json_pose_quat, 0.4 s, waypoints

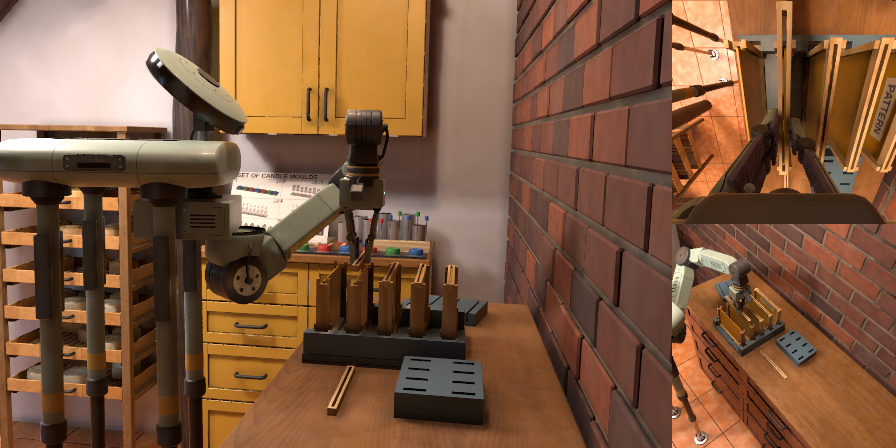R 497 -187 186, 0 1 -100, 98 -18 0, 13. Base. Camera 439 -1553 411, 1 99 -12, 100 0 2
{"arm": {"position": [0.497, -0.187, 0.186], "rotation": [0.003, -0.768, -0.641, -0.003], "gripper": 0.013}, "base": [0.000, 0.000, 0.000]}

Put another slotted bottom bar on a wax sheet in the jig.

{"arm": {"position": [0.495, -0.209, 0.178], "rotation": [0.000, -0.765, -0.644, 0.000], "gripper": 0.000}}
